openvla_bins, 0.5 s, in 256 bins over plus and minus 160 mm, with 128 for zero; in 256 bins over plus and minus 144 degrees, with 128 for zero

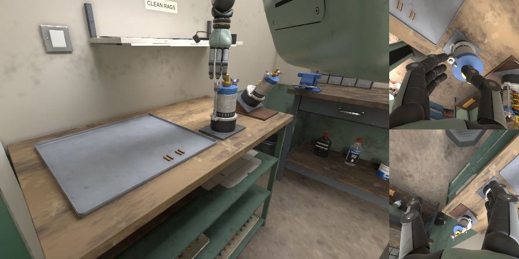R 393 -257 551, -2 92 40, -100 -1 -2, 126, tips 0 -75 145, 23 74 147, 0 74 147, -23 74 147. L 88 -207 715, -2 92 40, 18 -39 90, 29, tips 0 24 145, 23 -21 147, 0 -23 146, -23 -21 147. Base. Camera 343, 2 -92 -40

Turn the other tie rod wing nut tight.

128 128 128 128 128 128 255 128 128 128 128 128 128 128 128 128 128 128 128 159 106 150 129 84 109 56 128 128 128 128 128 128 128 128 128 128 128 128 128 128 128
